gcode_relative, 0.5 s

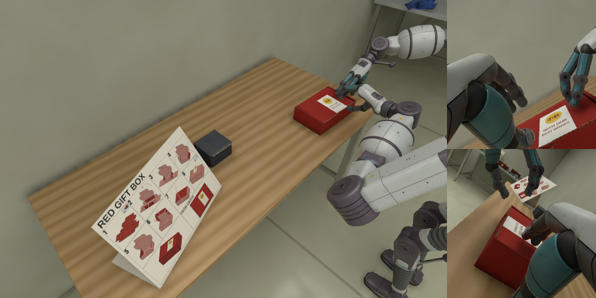R 649 -140 853, 5 40 -91, 0 92 40, 119, tips 21 -12 152, 30 127 154, 6 128 155. L 573 16 923, 69 -1 -72, -72 1 -69, 38, tips 21 -29 153, 30 -87 155, 5 -88 154. Base. Camera 144 1055 1697, 54 -43 -72, -65 -76 -4

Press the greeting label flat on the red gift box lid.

T1 G91 G1 X-4.8 Y-5.8 Z-10.3 A0.0 B0.0 C0.0 S119.0
T2 G91 G1 X29.5 Y-6.3 Z-16.5 A-0.1 B3.1 C0.2 S50.4
T2 M100 (thumb) 0.9 5.1 0.0
T2 M100 (index) 0.0 -5.4 0.0
T2 M100 (middle) 0.0 -5.7 0.0
